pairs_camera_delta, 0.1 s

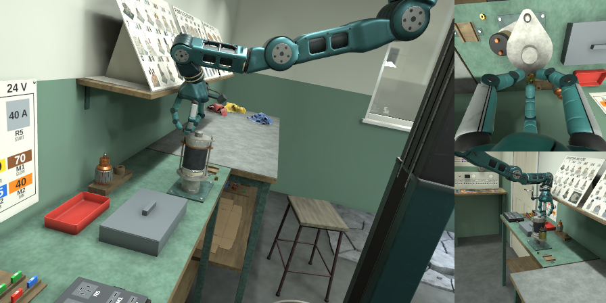R -130 -76 957, -25 92 31, -67 7 -74, 24, tips 0 -20 153, 18 10 153, -17 10 152. Base. Camera 462, 18 -94 -31

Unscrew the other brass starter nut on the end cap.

position x=+0 y=+1 z=-1 rotation rx=+0.0 ry=-0.1 rz=-0.1 grip=+1 thumb thumb_x=+0 thumb_y=-1 thumb_z=+0 index index_x=+0 index_y=+0 index_z=+0 middle middle_x=+0 middle_y=+0 middle_z=+0 | base forward=+0 left=+0 turn_left=+0.0
